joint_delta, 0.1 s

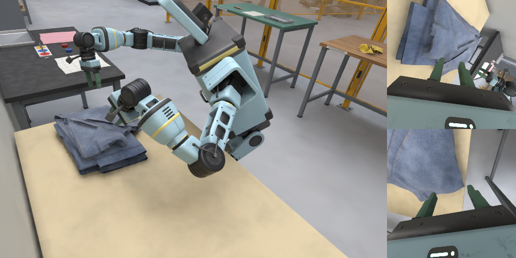R joints 125 15 -82 56 102 -95 6, 629 -83 159, -10 22 -97, 59 -77 -24, 73. L joints 77 60 -18 117 -91 87 -97, 512 291 206, 42 -50 -76, 49 -58 65, 35. Torso joints 354. Base. Camera 411 1120 750, -19 -79 -59, -98 19 6

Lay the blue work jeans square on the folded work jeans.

R511549514572496533471504 L502500500500500501501500 B500500500
